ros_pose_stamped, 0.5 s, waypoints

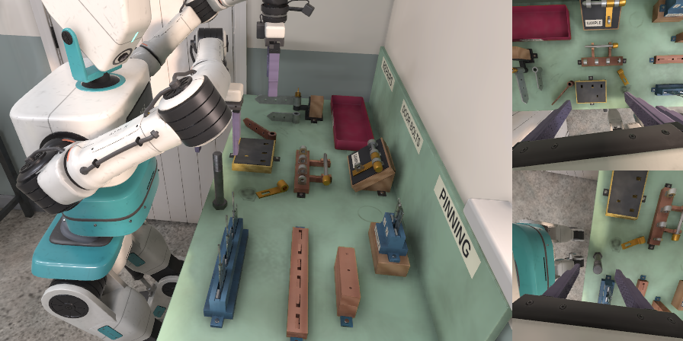R 309 28 1042, 0 0 -100, 99 -11 0, 84. L 449 232 1134, 0 0 -100, 0 -100 0, 128. Base. Camera 401 -770 1545, 1 81 -58, 100 0 2
right_pose: {position: {x: 0.3087, y: 0.0281, z: 1.0422}, orientation: {x: -0.745, y: -0.667, z: 0.000, w: 0.001}}
right_gripper: {position: 0.0843}
left_pose: {position: {x: 0.4488, y: 0.2315, z: 1.1342}, orientation: {x: 1.000, y: 0.000, z: 0.000, w: 0.000}}
left_gripper: {position: 0.1280}
base: {forward: 0.0000, left: 0.0000, turn_left: 0.000}

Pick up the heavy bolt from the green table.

right_pose: {position: {x: 0.3092, y: 0.0283, z: 0.9374}, orientation: {x: -0.745, y: -0.667, z: 0.000, w: 0.001}}
left_pose: {position: {x: 0.4489, y: 0.2313, z: 1.1342}, orientation: {x: 1.000, y: 0.000, z: 0.000, w: 0.000}}
base: {forward: -0.0002, left: 0.0000, turn_left: 0.000}
